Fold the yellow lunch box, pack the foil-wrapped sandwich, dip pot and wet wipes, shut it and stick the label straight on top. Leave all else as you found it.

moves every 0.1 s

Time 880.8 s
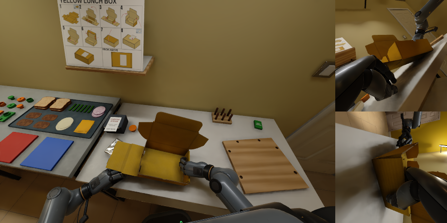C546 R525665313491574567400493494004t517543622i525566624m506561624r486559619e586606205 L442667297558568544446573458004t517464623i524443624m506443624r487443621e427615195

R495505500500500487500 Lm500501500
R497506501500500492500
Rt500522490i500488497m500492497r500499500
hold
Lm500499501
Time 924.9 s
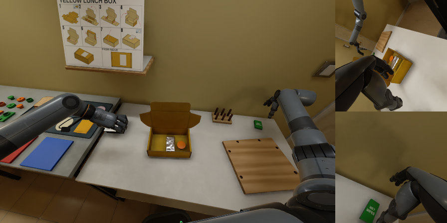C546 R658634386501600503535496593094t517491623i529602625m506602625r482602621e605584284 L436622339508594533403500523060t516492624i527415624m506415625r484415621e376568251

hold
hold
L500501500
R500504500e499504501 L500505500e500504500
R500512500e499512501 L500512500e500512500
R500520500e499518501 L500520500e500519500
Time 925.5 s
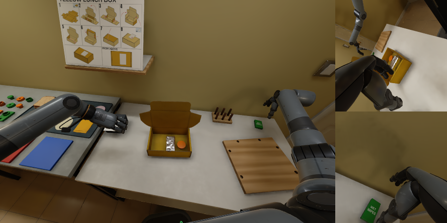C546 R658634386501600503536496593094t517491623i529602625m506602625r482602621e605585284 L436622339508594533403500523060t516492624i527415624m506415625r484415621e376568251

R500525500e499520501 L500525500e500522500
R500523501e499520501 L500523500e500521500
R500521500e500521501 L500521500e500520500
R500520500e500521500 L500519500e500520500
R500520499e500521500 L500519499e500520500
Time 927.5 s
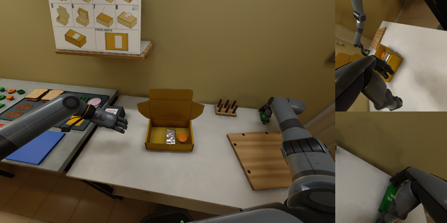C546 R658648386501600503535496594094t517491623i529602625m506602625r482602621e600585289 L436622339508594533403500523060t516492624i527415624m506415625r484415621e376568251

hold
Rt500505501i500498500m500497500r500498500
Rt500507501i500496500m500495500r500496500 L500500500
Ri500496500m500495500r500495500
Rt500506500i500496500m500495500r500495500
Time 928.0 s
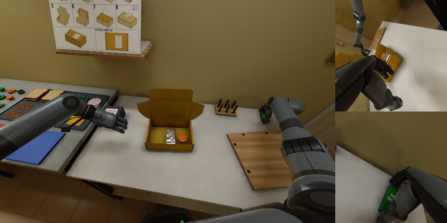C546 R658648387501600503535497594085t517495624i528597625m506597625r483598621e600585290 L436622339508594533403500523060t516492624i527415624m506415625r484415621e377568251

Rt500505500i500496500m500495500r500495500
Rt500505500i500496500m500495500r500495500
Rt500506500i500497500m500495500r500495500
Rt500507500i500497500m500495500r500495500
Rt500507500i500497500m500495500r500495500
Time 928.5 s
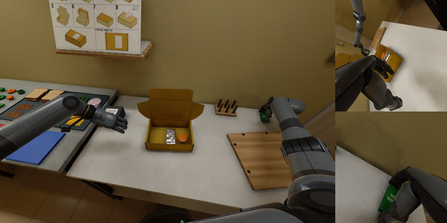C546 R658648387501600503535497594073t516501623i528592625m506589625r484590621e601585290 L436622339508594533403500523060t516492624i527415624m506415625r484415621e377568251

Rt500507501i500497500m500495500r500495500
Rt500507501i500497500m500495500r500495500
Rt500502501i500496500m500500499r500495500
R501502500t500501500m500501500r500499500
Rt501500500i500496500r500501500
Ri500496500
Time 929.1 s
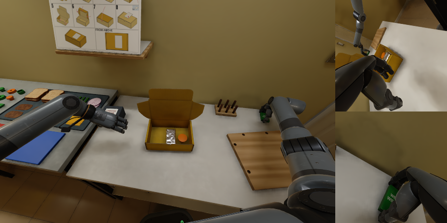C546 R658647387501600503535497594068t517502624i527586625m506587625r484586621e600585290 L436622339508594533403500523060t516492624i527415624m506415625r484415621e377568251

Rt500502500i500501500m500499500
Rt500507501i500499500m500498500r500499500
Rt500511501i500497500m500497500
Rt500512501i500495500
Ri500495500m500497500r500498500
hold
Rt501510500
hold
R500502500
R500498500e500496500 L500495500e500495500
R500490500e500488500 L500488500e500488500
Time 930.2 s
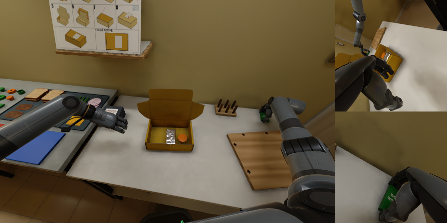C546 R658648386501600503535497594066t517504624i527586625m506586625r484586621e600585289 L436622339508594533403500523060t516492624i527415624m506415625r484415621e376568251

R500480500e500480500 L500480500e500480500
R500474499t500511500i500494500m500496499e501478499 L500475499e500477500
R500471499e503478497 L500472499e499475500
R500474499e502478498 L500474500e500476500
R500478500e500478500 L500478500e500478500
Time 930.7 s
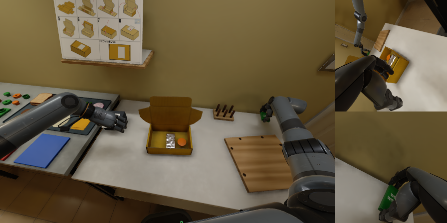C546 R658646386501600503535496594065t517504624i527586625m506586624r484586621e601585288 L436620339508594533403500523060t516492624i527415624m506415625r484415621e376567251

R500479501e500477501 L500479500e500478500
R500482500e499478503 L500483500e500480500
R500489499e497483504 L499489500e501486500
Re499493503
L500500500
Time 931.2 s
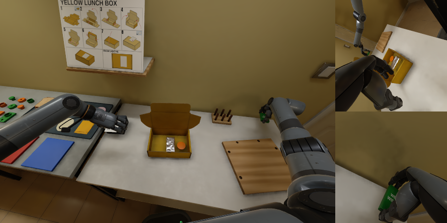C546 R658648386501600503535496594065t517504624i527586625m506586624r484586621e600585290 L436622339508594533403500523060t516492624i527415624m506415625r484415621e376568251

hold
hold
hold
R488497493500499500500
R477496485500498500500e510529459
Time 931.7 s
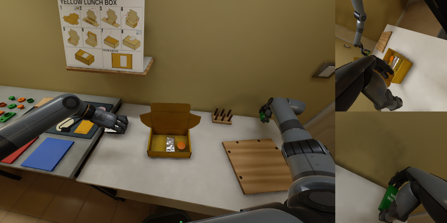C546 R656648385501600503534496594065t517504624i527586625m506586624r484586621e602588285 L436622339508594533403500523060t516492624i527415624m506415625r484415621e376568250

R473496479e508528457
R472494479500499500500e506521461
R462494475500498501500 L500500500
R450494469500497501500
R444493466500496501500
